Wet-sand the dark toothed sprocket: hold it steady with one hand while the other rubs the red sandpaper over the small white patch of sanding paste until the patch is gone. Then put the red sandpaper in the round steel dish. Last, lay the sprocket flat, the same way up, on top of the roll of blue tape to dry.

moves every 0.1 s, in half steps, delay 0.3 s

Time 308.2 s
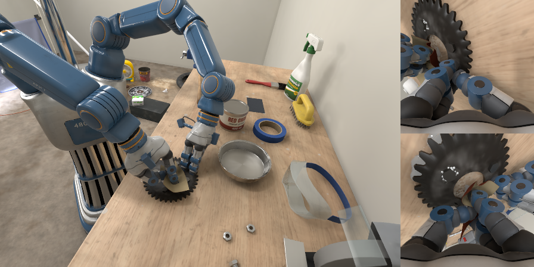C541 R485604327554584492575456549000t500502604i519510620m482510620e389533359 L502609344475585454542552574000t500489606i512476624m484477624e483533432

R502514499 Lm500511496
R502520499 L505526509507500499500
R503518500 Li500516494
R500514500
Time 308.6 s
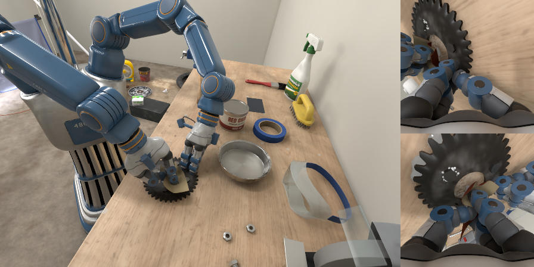C541 R485605327554584492575456548000t500502604i519510620m482510620e389533359 L502609344475585454542552574000t500489606i512476624m484477624e483533432

R493510504 Li500517494
R488508505500500500500
R488508505
R490508506
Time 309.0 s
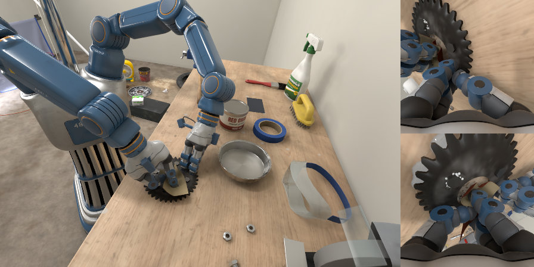C541 R485607326555583492575455548000t500502604i519510620m482510620e389534358 L502609344475585454542553574000t500489606i512476624m484477624e483533432

R491508505
R493500504 Lm500512496
R497486503
R500480503504508502500 Li500518494m499512496
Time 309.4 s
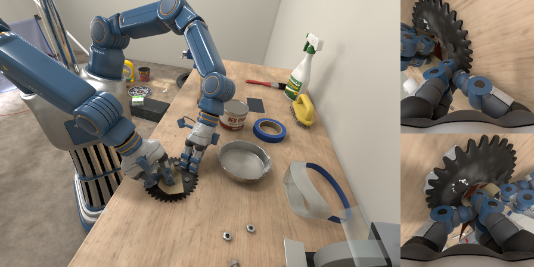C541 R482607328555583492575455548000t500502604i519510620m482510620e387531358 L502609344475585454542553574000t500489606i512476624m485476624e483533432

R500484506510522502500
R495494510514536504500
R493500511518548503500 Li499517494
R492502512521556503500
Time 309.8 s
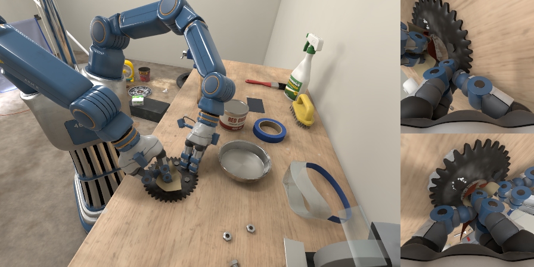C541 R481605328554584491578454543000t500502604i519510620m482510620e386529358 L502609344475585454542553574000t500489606i512476624m485477624e483533432

R492504515524558503500
R493502514524556503500 Lm499513496
R492502512522552505500
R495502510518542503500
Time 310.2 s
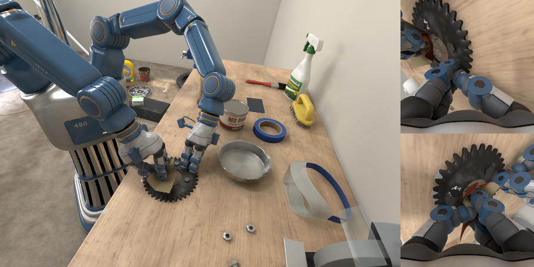C541 R479604331547587484588453505000t500502604i519509620m481509620e390522365 L502609344475585454542553574000t500489606i512477624m484477624e483533432

R498504507513530502500 Lm499512497
R500508503507518502500
R501512502
R500516500 Li500516494m499514495
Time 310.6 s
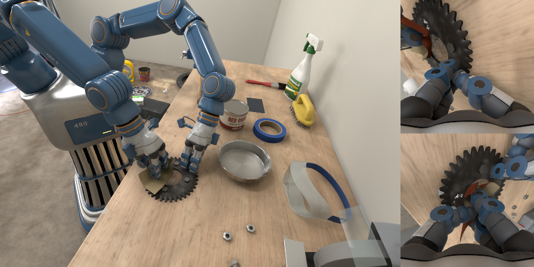C541 R477604334540590482584457466000t500502604i519509620m481509620e394519372 L502609344475585454542553574000t500489606i512477624m484477624e483533432

R502516499 Lm499515495
R497512503 Lm499510496
R488506507
R478504511 Lm499509497
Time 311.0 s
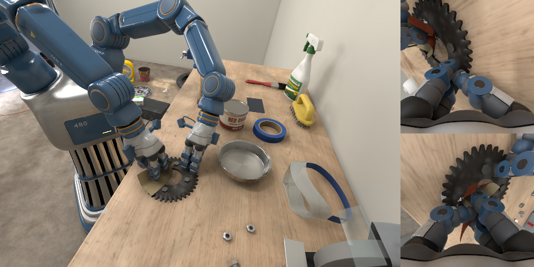C541 R476607334538591482582458461000t500502604i519509620m481509620e395520374 L502609344475585454542553574000t500490606i512477624m484478624e483533432

R473504512
R472504513 Li500515495
R472506513 Lm499509497
R481506508
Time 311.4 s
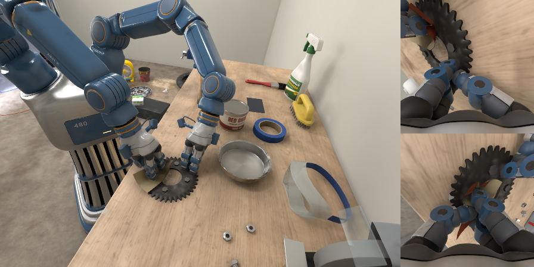C541 R473607336539590482582457461000t500502604i519511621m481509620e394518374 L502609344475585454542553574000t500489606i512477624m484477624e483533432

R498506501
R512506495 Lm500509497
R518506493 Li500515495
R510506494 Li500514495
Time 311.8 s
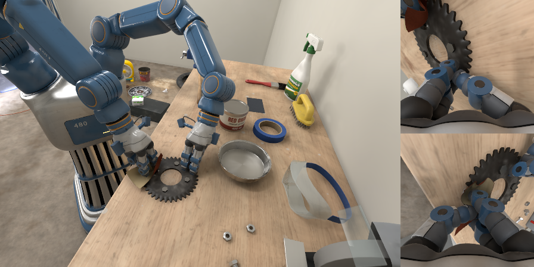C541 R469607338539590482582457461000t500503604i519510620m481509620e391513375 L502609344475585454542553574000t500489606i512477624m484477624e483533432

R496506501
R485498507
R487482506
R483470499500496500500
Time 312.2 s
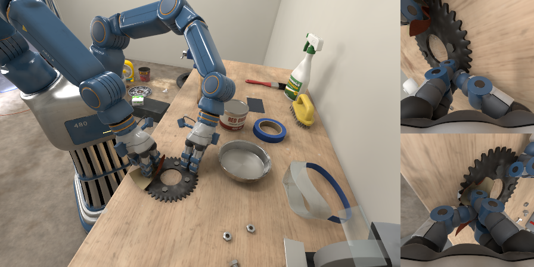C541 R471607337538591482582457461000t500502604i519509620m481509620e392515374 L502609344475585454542553574000t500489606i512477624m484476624e483533432

R469468492500488500500
R455472483500482500500
R444474480500476500500
R446478480501476502500
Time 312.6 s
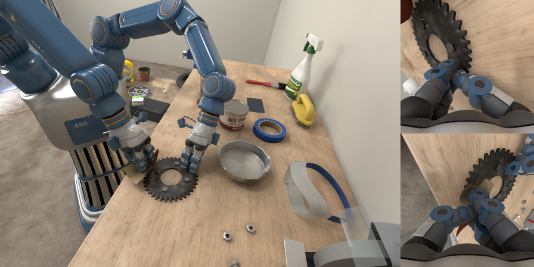C541 R466603338539591483583458463000t500503604i519509620m481509620e389511375 L502609344475585454542553574000t500489606i512476624m484476624e483533432

R457484484501480502500 Lm499510497
R475492489500488500500
R490498495
hold
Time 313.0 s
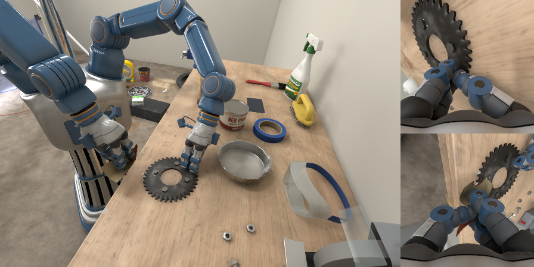C541 R454597334541591489588458477000t500502604i519509620m481509620e375506368 L502609344475585454542553574000t500489606i512476624m484476624e483533432

R503502500501500502500
hold
hold
L502512506
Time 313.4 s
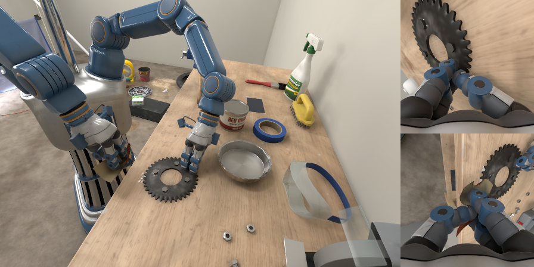C541 R452596333542590491588457481000t500502604i519509620m481509620e371505366 L502609344475585454542553574000t500489606i512476624m484476624e483533432

L498500501e496496495
R502500499 L485494494507496496500m500510497e491486489
L471492488509492495500e480474483
L457492484512488495500i500510496e472468476
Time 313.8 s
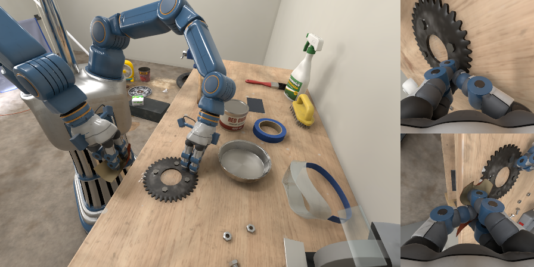C541 R452596333541591491589458481000t500502604i519509620m481509620e371505366 L502609344475586455542552575000t500489606i512478624m484478624e483533432

L453492482512486495500i499501500m501504499
L457494484509490495500i500496501m501499501
L467496486507492496500i500495501m501497501
L481506493506494498500m501497501
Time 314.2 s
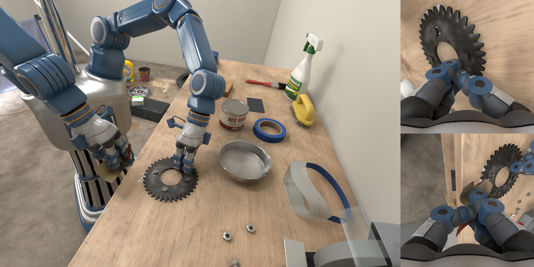C541 R452596333541591491589458481000t500502604i519509620m481509620e371505366 L496607341480589459538545581000t500490606i513482623m483484622e479528429

L494516500m501497501
L506516508m501497501
L514510517
L517504523i499501500m501498500
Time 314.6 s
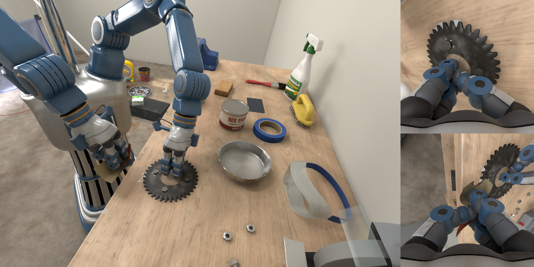C541 R452596333541591491589458481000t500502604i519509620m481509620e371505366 L490608339485592463534540585000t500490606i513477624m483480624e474524425

L519504526
L522504526500500500500m499501500
L525502529m498501500
L523502530i499502500m497503499
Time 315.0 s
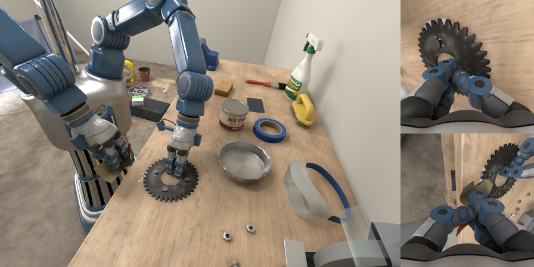C541 R452596333541591491589458481000t500502604i519509620m481509620e371505366 L492609342485591462534541585000t500489606i513476624m486474625e475524426

L520504533m497505498
L514504535i500503499m496506498
L511502541i500505499
L506502542m496507498
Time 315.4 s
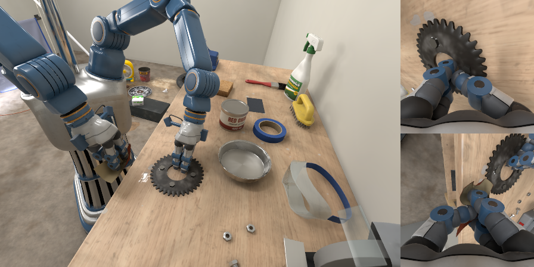C541 R452596333541591491589458481000t500502604i519509620m481509620e371505366 L496609347484591462534541584000t500488605i512474625m486472625e478524430

L504502541i501505499m496508498
L504502541i502505499
L504502541i503506499
L504502541m497504499
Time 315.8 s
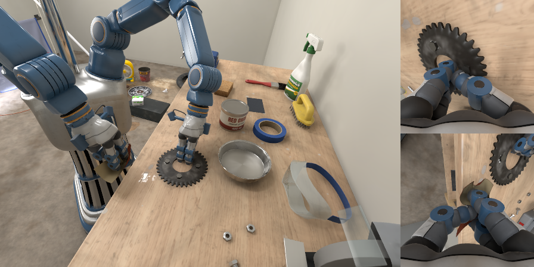C541 R452596333541591491589458481000t500502604i519509620m481509620e371505366 L498610354485591462534541585000t500488605i511474625m485474624e479521436

L501504541m497505499
L501504541i504507499m498505499
L502504543
L504504541m498504499
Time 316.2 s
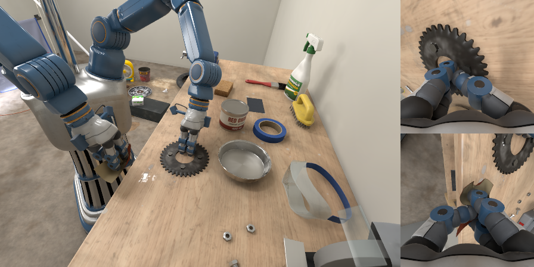C541 R452596333541591491589458481000t500502604i519509620m481509620e371505366 L499609363485591462534541584000t500489605i510474625m484477624e479518442

L503504534i505508498m498503499
L501504523i505509497
hold
Li506507498
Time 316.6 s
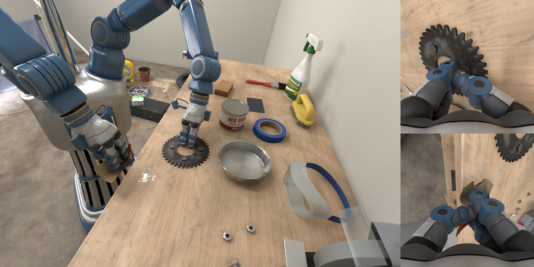C541 R452596333541591491589458481000t500502604i519509620m481509620e371505366 L499609371485591462534541584000t500489605i510474625m484477624e480515448

Lm498502500
Li504506498
Lm499503500
Lm499502500
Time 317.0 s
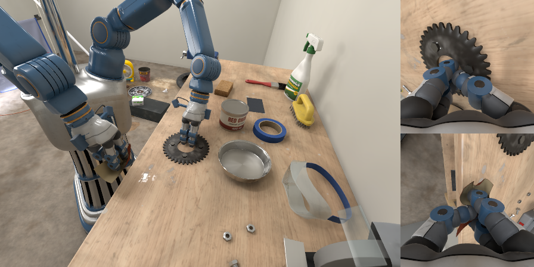C541 R452596333541591491589458481000t500502604i519509620m481509620e371505366 L499609372485591462534541584000t500489605i512477624m484477624e480515449

Li503507498
hold
Li502506498m499501500
hold
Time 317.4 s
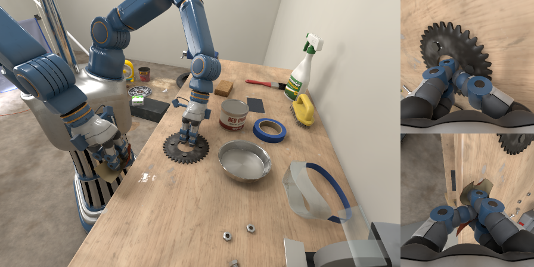C541 R452596333541591491589458481000t500502604i519509620m481509620e371505366 L499609372485591462534541585000t500489606i514478623m484478624e480515449

R503500500
R520502502 Li501505499m500501500
R540506501 Lm500499500
R564510501 Li500505499m500500499
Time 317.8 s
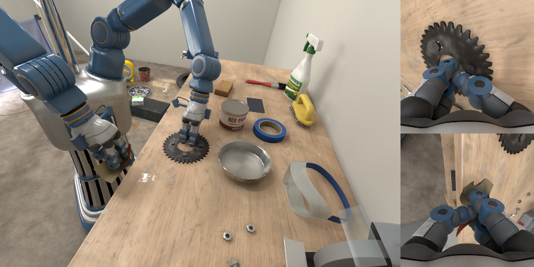C541 R452596333541591491589458481000t500502604i519509620m481509620e371505366 L499609372485591462534541585000t500489606i514478623m483478624e480515449

R582512501502500499500 L500504503i500504499m500499500
R591514502 Li500503500
R591514502 Li499502500m501498500
R588514502 Lm501498500
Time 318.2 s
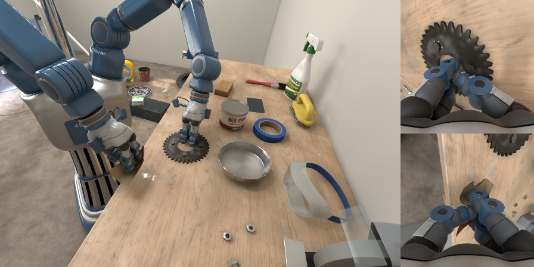C541 R463598333541591491589458481000t500502604i519509620m481509620e377510366 L499609373485591462534541585000t500489606i514479623m483478624e480515449

R581514503502500499500 Li499501500m501498499
R561518501 Lm501497499
R541524499 Li498501499
R521526498
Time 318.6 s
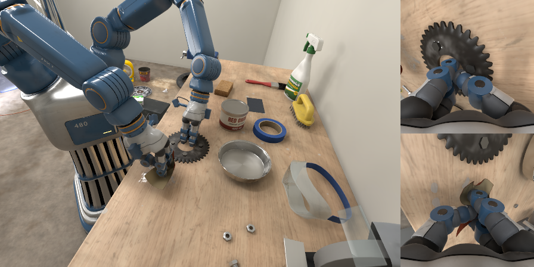C541 R480601333541591492589458480000t500502604i519509620m481509620e392523367 L499609373485591462534541585000t500490606i514478624m483478624e480515450

R512526498 Li498501499m501498498
R502522499 Li498500499
R494516500 Lm500501500
R486508502 Li498499499m500500501
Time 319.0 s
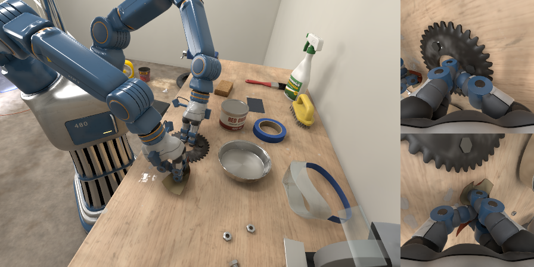C541 R491607333542591493588458480000t500502604i519509620m481509620e400535369 L499609373485591462534541585000t500490607i513478624m484476623e480515450

R477508504 Li498499499m500502501
R473508505 Li498498499m500502501
R470508505 Lt500500499i498498499m500501501
R470508507 Li498497498m500501500
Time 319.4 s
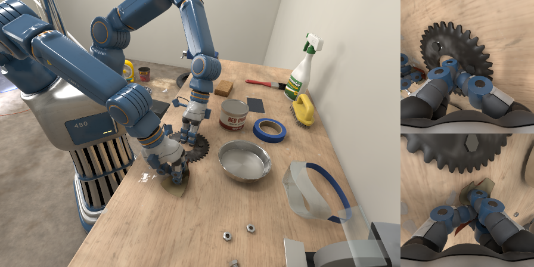C541 R489609333543590492588457480000t500502604i519509620m481509620e400536369 L499610373484591462534541585000t500490607i513478624m485475623e480515450

R470508507 Lm500502500
R470508507 Li498501497m500501500
R470508507 Lt500498499i498498499
R470508507 Lt500499499i498495500
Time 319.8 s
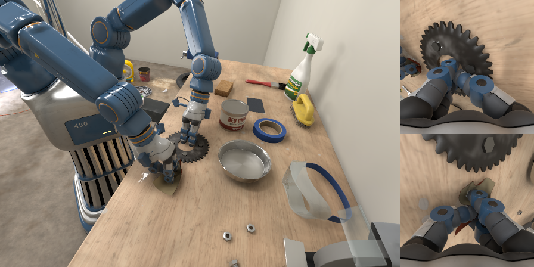C541 R484609334543590492588456480000t500502604i519509620m481509620e396529367 L499609373485591462534541585000t500490606i513477624m485477624e480515450

R470508507 Lt500498499i498498500m500499500
R468508506 Lt500500499i500498501
R468508506 Lt500499500i501498502m499499500
R471508506
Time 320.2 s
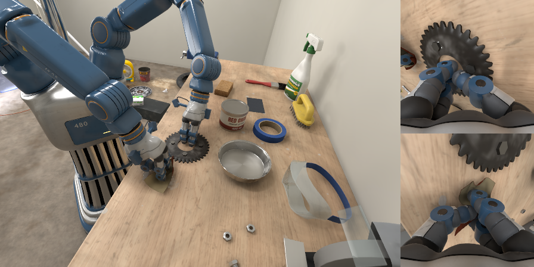C541 R479609336543590492588456480000t500502604i519509620m481509620e392524367 L499610373485591462534541585000t500489606i511475622m485477624e480515450

R468508506 Li501504501
R468508506 Li501503500m499500500
R468508506 Li501505500
R471506506
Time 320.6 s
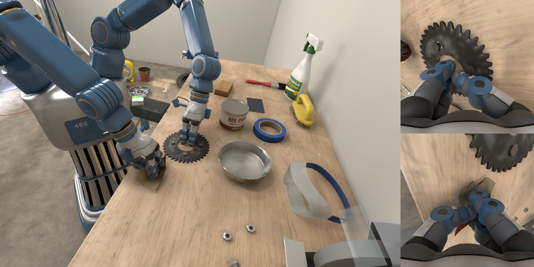C541 R473609337543590492588456480000t500502604i519509620m481509620e389520366 L499610373485591462534541585000t500489605i511472624m485476624e480515450

R471500503 Lt500501500i501504499
R478484495
R486464486
R488452473 Lt500499499
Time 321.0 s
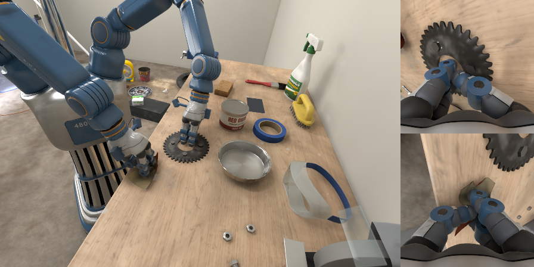C541 R467609338543590492588457480000t500502604i519509620m481509620e385516366 L499610373485591462534541585000t500489605i512474625m484476624e480515450

R485450463 Lt500500501
R486460465 Lt500499500
R490472472
R494486487 Li500502500
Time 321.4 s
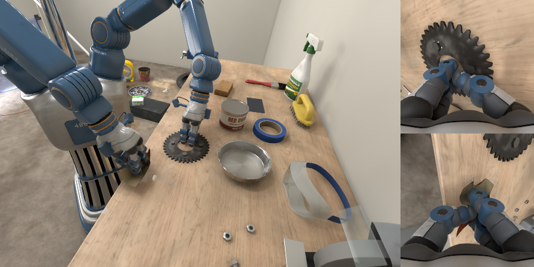C541 R464602335542590492588457480000t500502604i519509620m481509620e380513365 L499610373485591462534541585000t500489605i512476624m484476624e480515450

hold
Lt500501500m499501500
hold
Lt500500499i500502499m499501500
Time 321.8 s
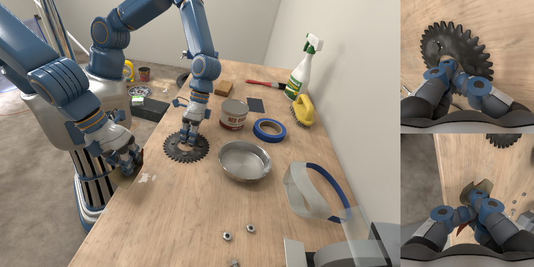C541 R461596329542591493588458480000t500502604i519509620m481509620e377511364 L499610373485591462534541585000t500489605i512476624m484476624e480515450

Lt500500501i500503499
Lt500502502i500502499
R498498501 Lm499500500
Lt500499499
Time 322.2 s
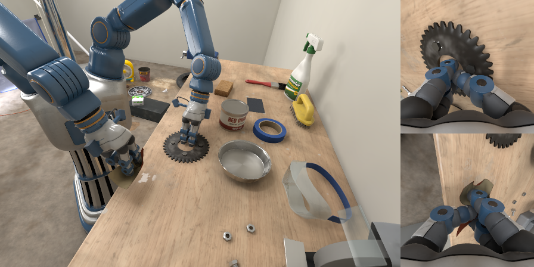C541 R461596329542591493588458480000t500502604i519509620m481509620e377511364 L499609373485591462534541585000t500490606i512477624m484477624e480515450

Lt500499499
Lt500497498m500499500
Lt500499499i499502499
L493504501t500499499i499503499
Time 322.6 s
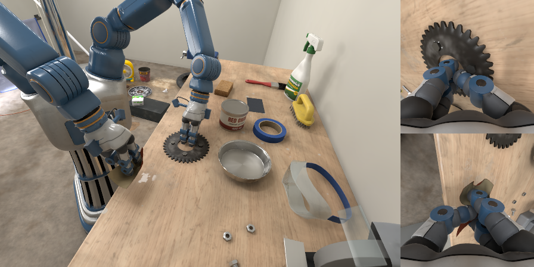C541 R461595329542591493588458480000t500502604i519509620m481509620e377511364 L499609373485591462534541585000t500490606i512477624m484477624e480515450

L480504501
L469504503
L464504504t500499499i502503500
L461504504t500500501i503503500
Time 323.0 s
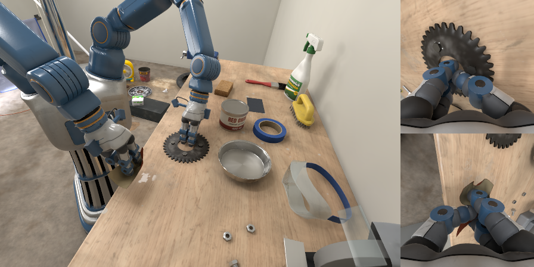C541 R461595329542591493588458480000t500502604i519509620m481509620e377511364 L498609373485591462534541585000t500489605i511477623m484477624e479514450

L460504502
L460504502t500499499i504502500
L462504501t500499499
L460504502i505501500
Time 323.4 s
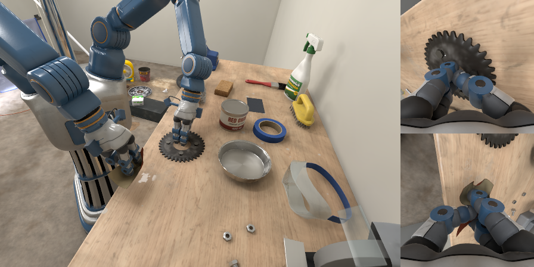C541 R461596329542591493588458480000t500502604i519509620m481509620e377511364 L492609373485591462534541585000t500489606i509477624m484476624e477511450

L461502504t500500499i506501500
L461502504
L460502502i506501500
L463502503i506501500m501500500
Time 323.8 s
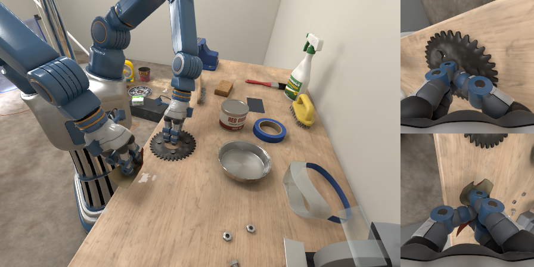C541 R461596329542591493588458480000t500502604i519509620m481509620e377511364 L484610374485591462534541585000t500489606i509476624m484476624e475509449

L466502503t500499500
L473494502i506501500
L486476502t500499500i506501500
R508494504503504497500 L498458504502502499500t500499499
